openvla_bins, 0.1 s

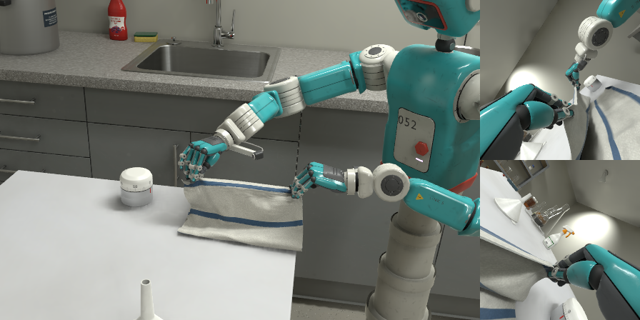R -82 35 961, -42 90 -9, -48 -30 -82, 0, tips 10 28 83, 11 36 83, 4 27 83, -8 28 80, -18 45 72. L 97 52 940, -74 51 44, 66 68 32, 0, tips 13 -28 83, 16 -34 83, 3 -27 83, -8 -29 81, -18 -30 72. Camera 1452, 4 -90 -43

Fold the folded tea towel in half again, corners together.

129 132 137 128 128 128 0 128 128 128 128 128 128 128 128 128 128 128 128 128 128 128 129 131 136 125 128 128 0 128 128 128 128 128 128 128 128 128 128 128 128 128 128 128
